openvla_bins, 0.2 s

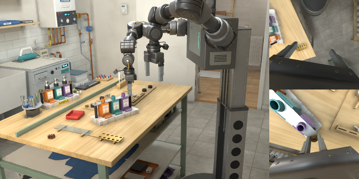R -31 15 1864, 3 95 31, -13 -30 95, 23. L 94 -66 1433, 3 95 30, 48 25 -84, 110. Base. Camera 709, -3 -95 -30

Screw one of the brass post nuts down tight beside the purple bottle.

129 128 128 131 211 154 0 128 128 128 128 128 128 255 128 128 128
